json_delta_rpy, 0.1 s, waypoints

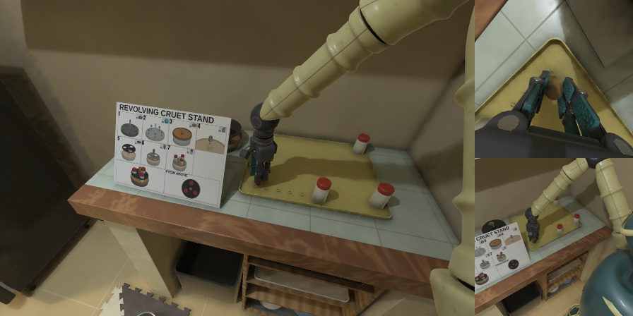R 685 -158 54, 1 1 -100, 98 21 1, 27. Base. Camera 135 -11 596, 76 -10 -64, -12 -99 0

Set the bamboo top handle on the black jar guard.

{"arm": {"position": {"x": 38.4, "y": 3.7, "z": 29.7}, "rotation": {"roll": -0.5, "pitch": 0.0, "yaw": 7.1}, "grip": 0.16}}
